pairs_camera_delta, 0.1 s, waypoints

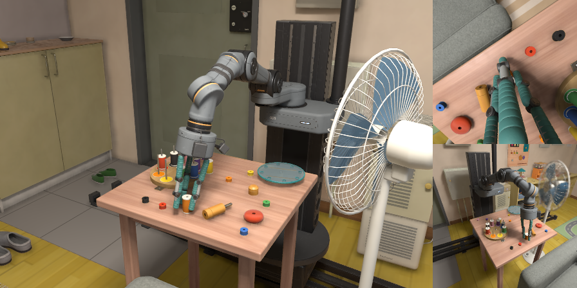R -88 157 1031, -20 96 18, -93 -25 26, 32. Base. Camera 550, 0 -93 -36

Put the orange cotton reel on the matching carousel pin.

position x=+0 y=-2 z=-1 grip=-6 | base forward=+0 left=+0 turn_left=+0.0
